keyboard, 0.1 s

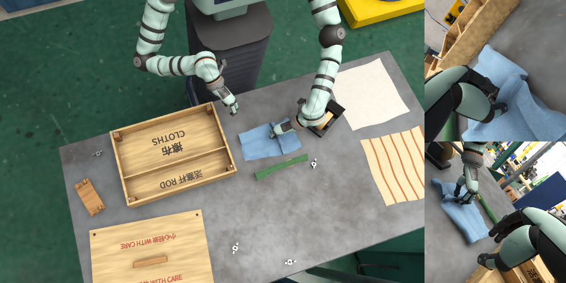R 76 1109 494, 11 98 -14, 63 -18 -76, 30, tips 13 18 104, 18 61 105, 3 60 105. L 274 1228 431, -2 100 -1, 95 2 30, 2, tips 13 -33 103, 18 -47 105, 4 -48 105. Base. Camera 2091, 1 95 31, 100 -1 0

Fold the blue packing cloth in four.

L> a1 r3 x2
